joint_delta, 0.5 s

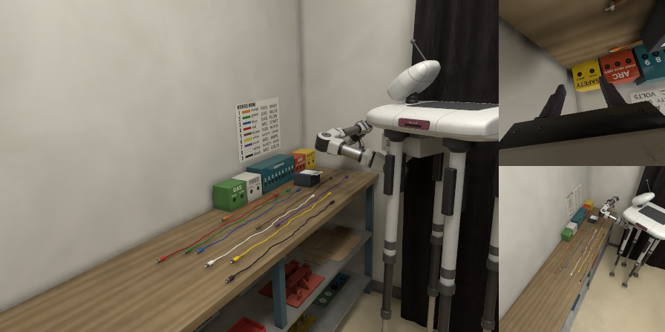R joints -37 105 79 119 120 99 85, 772 -121 166, 72 22 -66, -30 96 0, 63. Torso joints 558. Base. Camera -902 1309 668, 87 -42 -26, -45 -89 -7

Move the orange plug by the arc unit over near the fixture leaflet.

R536517517367377561418500 B500500500
